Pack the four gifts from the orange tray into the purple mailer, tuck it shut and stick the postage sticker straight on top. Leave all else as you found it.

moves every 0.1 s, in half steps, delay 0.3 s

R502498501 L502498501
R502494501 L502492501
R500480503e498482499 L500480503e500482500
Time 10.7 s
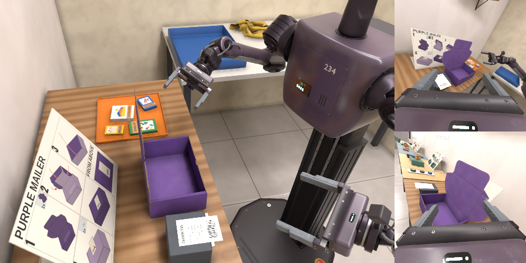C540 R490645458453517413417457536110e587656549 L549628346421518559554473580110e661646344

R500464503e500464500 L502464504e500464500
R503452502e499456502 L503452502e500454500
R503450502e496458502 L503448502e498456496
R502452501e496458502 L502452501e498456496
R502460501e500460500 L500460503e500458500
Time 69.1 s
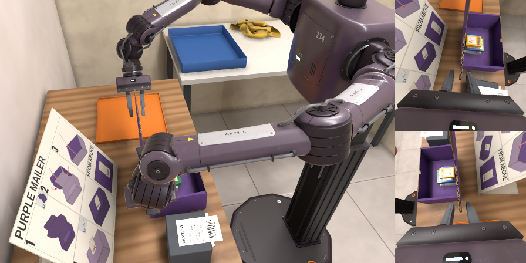C540 R454663456512583445402500479028e514580530 L473663373486583554597501523028e557587352

R503498502500500500495 L505498504500500500495
hold
R503498502500500500497 L503498502500500500497
hold
hold
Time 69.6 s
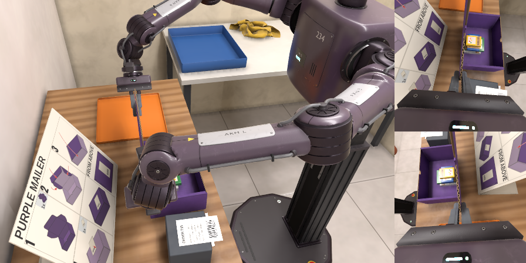C540 R454663456511583445402499479004e515580530 L473663373486583554597501523005e557587352

R506500502500506500500 L509500504500492500500
R513500502499518502500 L514502505499482502500
R520502502500528503500 L520502507500472503500
R523502502498534503500 L523502509502466504500
R523502502498536503500 L523504512501464506500
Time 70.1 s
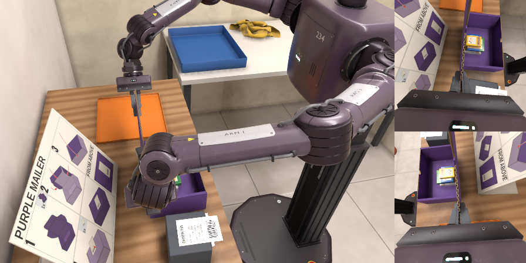C540 R454663456510583445402499481002e515580531 L473663373485583553597501525002e558587351

R523502499498538503500 L521504512501462506500
R521504498496538502500 L521504512504462505500
R522504496496538502500 L519504514504464505500
R522504496496538502500 L518504516504464505500
R522504494496536502500 L518504516504462505500
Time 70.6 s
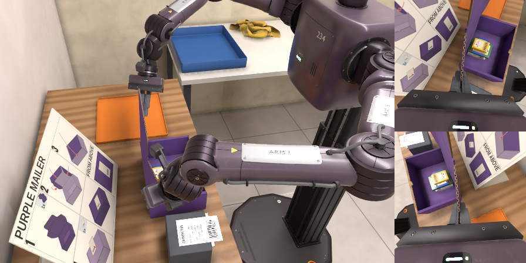C540 R460663457489582444401495513002e520582547 L478664375466583545584505554002e577593337

R520504492496536502500 L515504516504462505500
R520504492496536502500 L514504518504464505500
R520504490496536502500 L514504518504464505500
R520504490494536501500 L513504519504464505500
R518504488494536501500 L512504518505464506500
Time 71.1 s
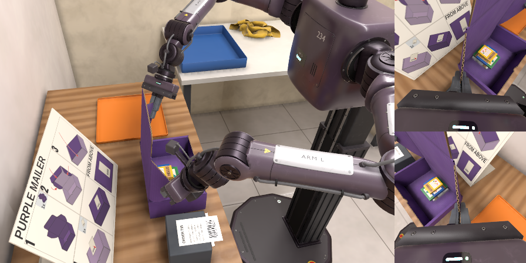C540 R465664455466579449412492547002e524586554 L483664378448579531559508580002e590597332

R518506488493536503500 L512506518505464506500
R518506488495536504500 L510506520504466508500
R518506486494536505500e478512459 L510506520504466508500
R517506487491534506500e478512455 L509508521505466511500
R515508486491534506500e478518452 L508508520505466511500e476520510
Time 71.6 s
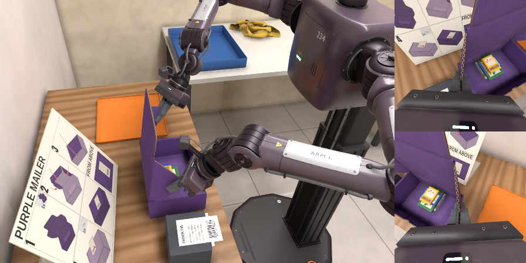C540 R470665453447574460434493575002e522589552 L486665383435575512527508596002e593599332

R515508486490534507500 L508508520506466512500e473516513
R513510485489532509500 L506510519507468515500
R515514489489528515500 L508514520505474521500
R516516492490522517500 L509516519502480521500e483510507
R516516495489516519500 L511516515501486523500e474494508
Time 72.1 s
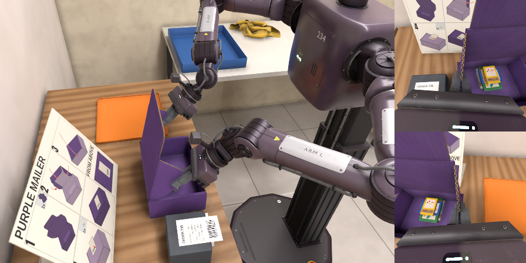C540 R474667449430568475464497593002e517594540 L488667387427568492493504600002e588604334

R514516498492508519500 L512516511500492520500
R512516501494502518500 L511518508496498519500
R510516503496500519500 L513518507494500518500
R510516503497500518500 L511516505494502518500e437496536
R510516503497500518500 L509516504494502518500e440514543
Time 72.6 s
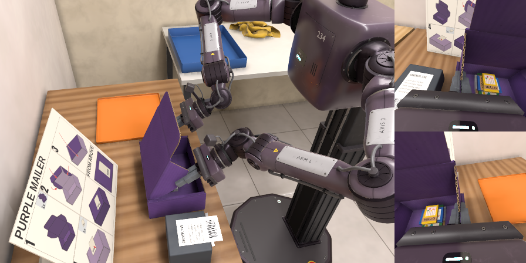C540 R477671447416551484483502598002e515601530 L490671391417551478473498596002e582604336

R508512503497500515500 L509514504497500515500e459526537
R505506504 L508506503497500508500
hold
hold
hold
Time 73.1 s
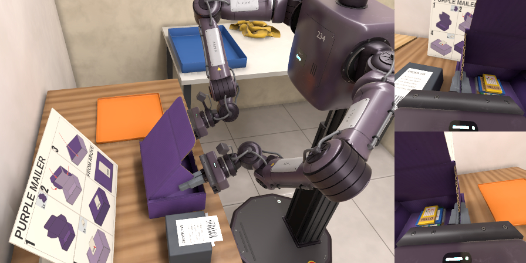C540 R479675447408534482482503598002e512595518 L492675391409535476473497596002e565604346

R502500501 L503500502
R502500501501500498540
hold
hold
hold
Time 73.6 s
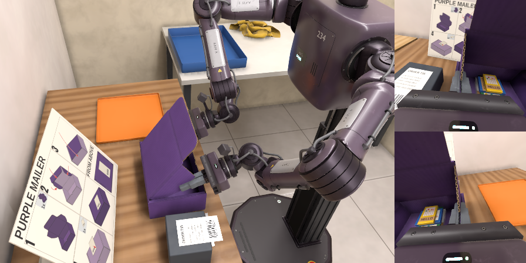C540 R479675447408534482482503598002e512594517 L492675391409534476473497596002e565605347

hold
hold
hold
hold
R515496503
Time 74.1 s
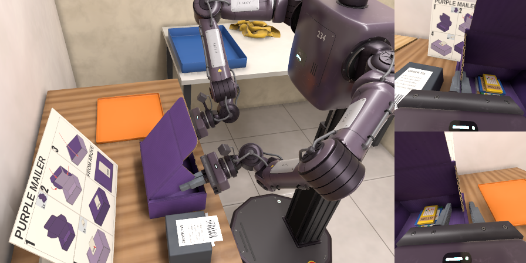C540 R479675447408534482482503598042e512594517 L492675391409534476474497596002e565605347

R542494510
R556490521500498497500
R550486526504492491500
R533482533509484484500
R513480537509478477500
R502480538510478475500e514360505
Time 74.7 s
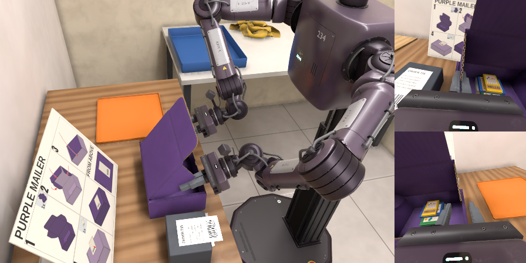C540 R488674450409537481481503598042e513597521 L492675391409534476474497596002e565605347

R498480540513478475500e529366521
R497480542514478473500e542420585
R498476540512476474500e553466627
R497472535510474475500e556490617
R490464517511470481500e552498592
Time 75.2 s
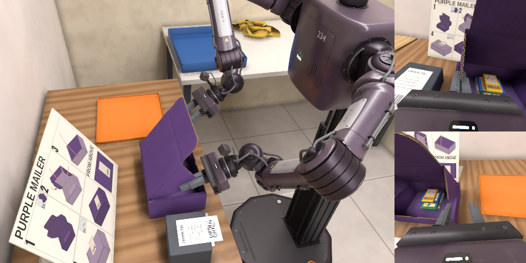C540 R490669460424557469461498592042e516569528 L492675391409534476474497596002e565605347

R484458501511466485500e544506572
R481452489510464490500e532512551
R477450484507464493500e521514532
R477450484507464493500e512512518
R477450484507464493500e503512507
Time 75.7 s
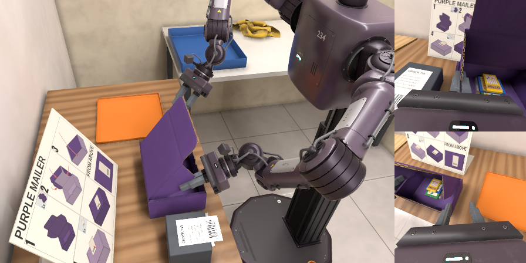C540 R487660465446573458437499578042e530565556 L492675392409534476474497596002e565605347

R478450482509464494500e492510497
R480450483509464494500e486502485
R480450483507464493500
R481452479508464496500
R487460466507464500500
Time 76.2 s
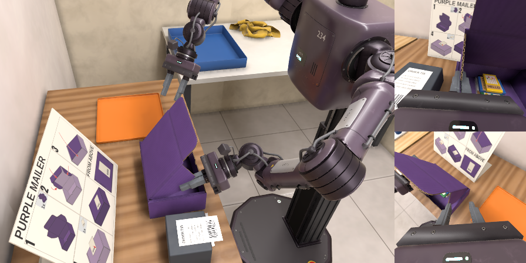C540 R481646460467580449414498551042e533569562 L492675391409534476474497596002e565605347

R498472452506464505500
R508486434506466512500
R516496420505468516500
R518502414504468518500
R519502412503468520500e475484425
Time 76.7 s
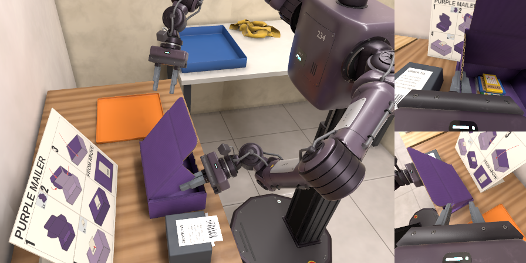C540 R477636451485583447402495519042e528563552 L492675392409534476474497596002e565605347

R520502414503468520500
R522504422504470518500
R527510443503478512500
R531518468501486506500
R530530492501494496500
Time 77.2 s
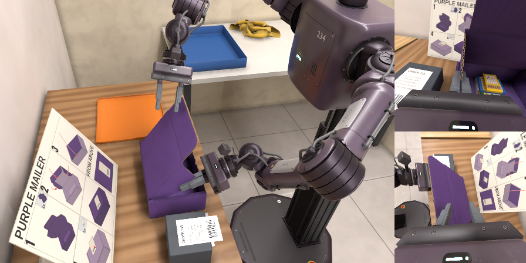C540 R482637427488584447403478488042e522558534 L492675391409534476474497596002e565605347

R526540504501498491500
R518550506502500487500
R506558505503500490500
R492560501
R483556500
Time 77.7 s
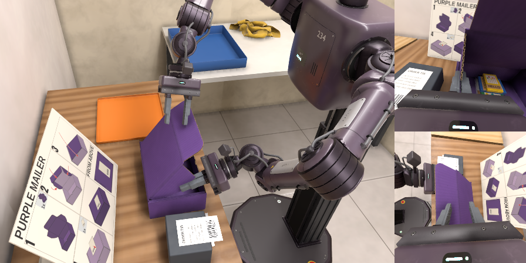C540 R489643421493584447405479478042e519560526 L492676391409533476474498597002e564606348

R481554499502502501500
R484544501
R490526503
hold
R499504504
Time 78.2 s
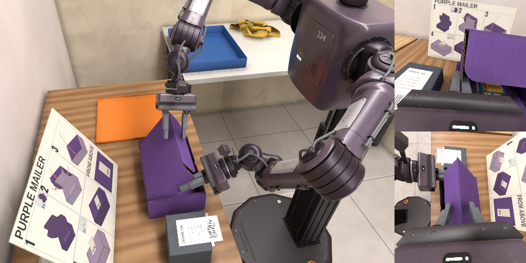C540 R487656420497585448404483478043e516567523 L492676391409534476474497596002e565605347

R499504504499502502497
R499504504500502500509
L503498502500500500528
R499504504502500501500
hold
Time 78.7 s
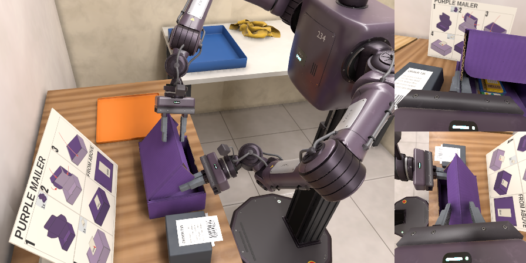C540 R486658420497585447404483478043e515569522 L492676391409534476474498596002e565605347

hold
hold
R499502504500500500490
L514498505e503508500
R499502504500502500509 L541494512e505524504
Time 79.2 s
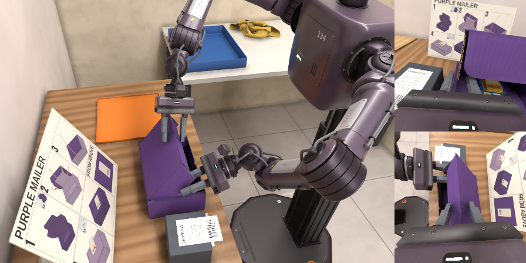C540 R486658420497585448404483478043e515569522 L492676391409534476474497596030e565605347

L561494507503500500500e523534492
L563492481510498497500e563518461
L556492454519496494500e599480431
L542492432529496491500e628444422
R505506504499500504500 L530494431533494489500e642434433
